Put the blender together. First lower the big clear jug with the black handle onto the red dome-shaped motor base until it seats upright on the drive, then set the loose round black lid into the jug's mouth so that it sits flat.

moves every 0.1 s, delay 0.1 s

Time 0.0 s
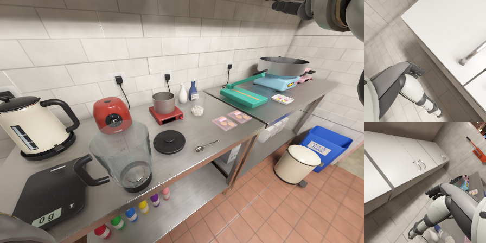C536 R525486313439499579577475559080t513490603i518589604m503590605r489590602l476588586e599533278 L411460327498489599600504503081t513510603i518411604m503411605r489410602l476412586e376501247

hold
R500499499e497503502 L500501501
R500496498e490509505
R499492498501500500500e485513506 L500501501e499494497
R499489498e483512503 Le498491496
R499487498e483509499 Le498488495
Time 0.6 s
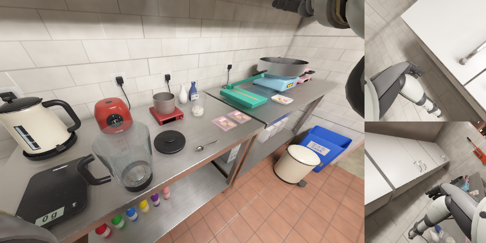C536 R525485314439498579577475559080t513490603i518589604m503590605r489590602l476588586e596538281 L411462329498489599600504503081t513510603i518411604m503411605r489410602l476412586e376502248

R500485499e484506495 L501502501e498485494
R500483499e484504493 L500502501e498483493
R500482500e483503491 Le498482493
R500481500e483501490 Le498480493
R500480500e483499489 Le498479493
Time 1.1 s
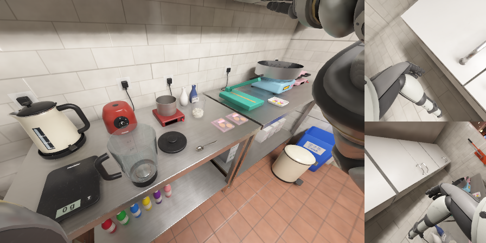C536 R527485322439498579577475559080t513490603i518589604m503590605r489590602l476588586e589550287 L413472337498489599600504503081t513510603i518411604m503411605r489410602l476412586e377503253

R500480501e483497489 Le498478494
R500480502e483496489 L500501500e498478495
R500481502e482496490 Le499479495
R500481501e482495492 L500500500e499480496
R501483502e482495493 Le499481498
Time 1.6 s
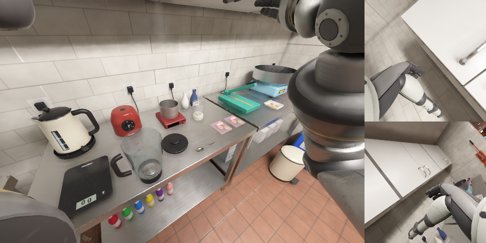C536 R529486331439498579577475559080t513490603i518589604m503590605r489590602l476588586e582560291 L415484346498489599600504503081t513510603i518411604m503411605r489410602l476412586e378503259

R501484502e481495494 Le499483498
R500486502e481496496 L500500499e499485499
R500488501e481497497 Le499488499
R500490501499500500500e481498498 L500499500e499490500
R501493502e482500499 Le500492500
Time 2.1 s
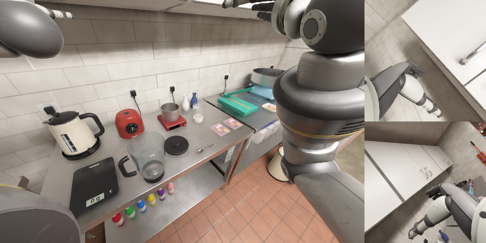C536 R531487337439499579577475559080t513490603i518589604m503590605r489590602l476588586e571567293 L416493351498489599600504503081t513510603i518411604m503411605r489410602l476412586e379503263

R500495501e481503500
R500498501e483505501
Re490503501
hold
hold
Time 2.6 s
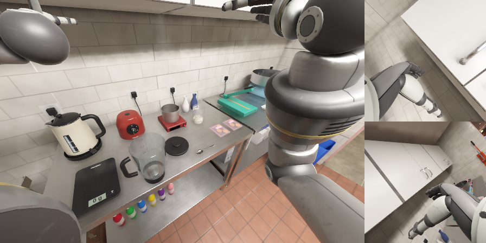C536 R531487338439499579577475559080t513490603i518589604m503590605r489590602l476588586e565570293 L417494352498489599600504503081t513510603i518411604m503411605r489410602l476412586e379503264

hold
hold
R500500500 Lt515493502i501494498m500497500
Lt540468497i502483491m500486497r499494498l499499499
Lt549442483i503476485m500477493r498483492l497495497
Lt531426466i504475480m500472487r497478488l493490492
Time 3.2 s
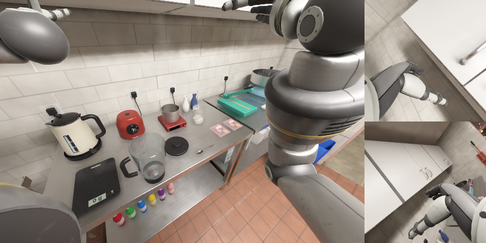C536 R531487338439499579577475559080t513490603i518589604m503590605r489590602l476588586e565570293 L417494352498489599600504503079t541493604i519401600m503401604r489406601l476412586e379503264

Lt499433462m500478487r497478484l492487488
Lt485457474r498487490l493488487
Lt485478485i500497497m500493493r499493494l496495495
Lt493494496i500505504m501500499l498498497
Lt498500501i498523510m501515509r500508506
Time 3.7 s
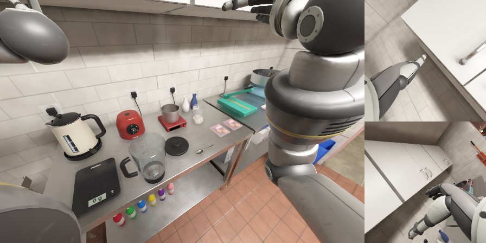C536 R531487338439499579577475559080t513490603i518589604m503590605r489590602l476588586e565570293 L417494352498489599600504503023t550414562i522383586m503374588r486380584l467400575e379503264

Lt502503504i498541507m501538512r502528512l502514507
Lt504505504i498541497m500545503r503543507l505530507
Lm500536495r502540497l505538499
Lm500518494r501524494l503525495
Lm500508497
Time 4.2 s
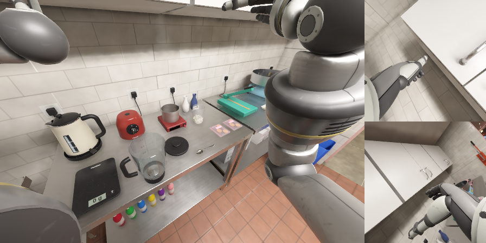C536 R531487338439499579577475559080t513490603i518589604m503590605r489590602l476588586e565570293 L417494352498489599600504503000t553419566i519431589m504425595r488428592l472435581e379503264

Li500501499m500503499r500504498l501504498
Ll501503498
L500502501499500500500l500502498
L501506504496501501500
L502512507493503503500
L503520510489505504500
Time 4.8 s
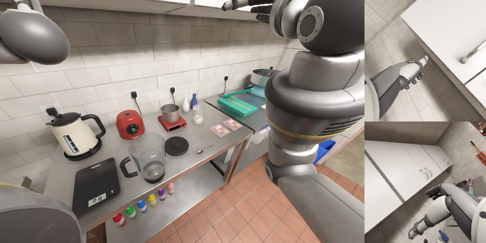C536 R531487338439499579577475559080t513490603i518589604m503590605r489590602l476588586e565570293 L417495352498492600600504502000t554419567i519433588m504429593r488434589l473443577e379503264

L503528513486507505500e499501497
L504535515483509506500e499500496
L505542515480511507500e499501497
L506550513477513507500e499501497
L506556509475514506500e498501496
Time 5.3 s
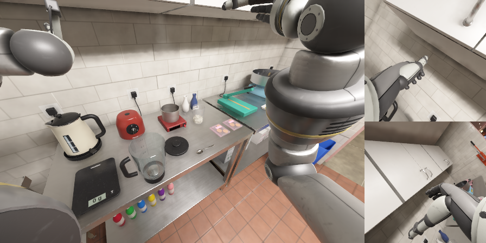C536 R531487338439499579577475559080t513490603i518589604m503590605r489590602l476588586e565569293 L419512359512520597598513485000t554419567i519433588m504429593r488434589l473443576e378503263

L507561505474516505500e498502496
L508564500475519504500e498502495
L509566494475521502500e498502494
L509564487476522500500e498502494
L510562482479523497500e498502493
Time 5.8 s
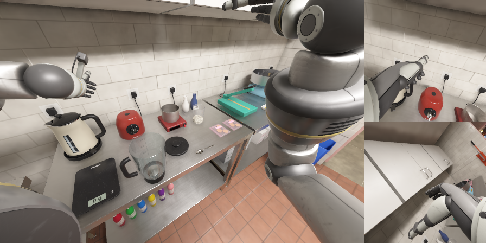C536 R531487338439499579577475559080t513490603i518589604m503590605r489590602l476588586e565570293 L424547360536562570586506450000t554419567i519433588m504429593r488434589l473443576e377505261

L511557477482523494500e498502493
L511551473485522491500e497502492
L509542471489521489500e497502492
L508535470493519487500e497502491
L506528472497516486500e498503493
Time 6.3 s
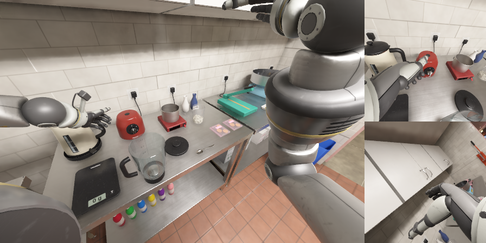C536 R531487338439499579577475559080t513490603i518589604m503590605r489590602l476588586e565569293 L430577346565571527557477421000t554419567i519433588m504429593r488434589l473443576e376507257

L503521474501513485500e498503492
L499514477505509485500e498502491
L495509480508506487500e498502492
L491506483510503488500e498502493
L489504485511500490500e498503493
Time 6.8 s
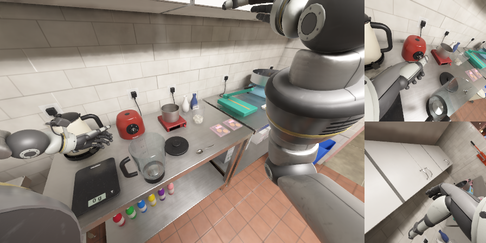C536 R531487338439499579577475559080t513490603i518589604m503590605r489590602l476588586e565569293 L432586332585550513532470410000t554419567i519433588m504429593r488434589l473443576e374508252

L486502487512497492500e498503492
L483500489513495494500e498503491
L481500489512494495500e499502494
L482499491511494497500
L483499492510493499500
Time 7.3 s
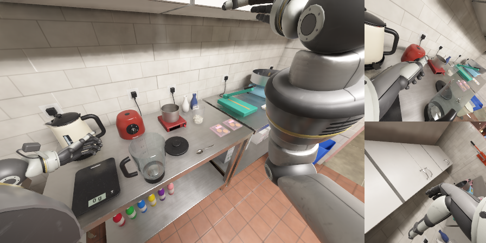C536 R531487338439499579577475559080t513490603i518589604m503590605r489590602l476588586e565569293 L423587326590533528534486407000t554419567i519433588m504429593r488434589l473443576e373510248

L484500493509493500500
L487500494507495500500
L490500496504496500500
L494500497503497500500
L497500498
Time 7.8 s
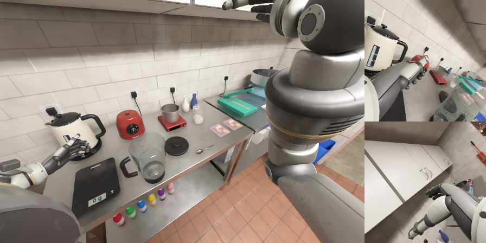C536 R531487338439499579577475559080t513490603i518589604m503590605r489590602l476588586e565569293 L416586323587528542544499410000t554419567i519433588m504429593r488434589l473443576e373510246

hold
hold
hold
L507504497501497498500
L515508493504494495500
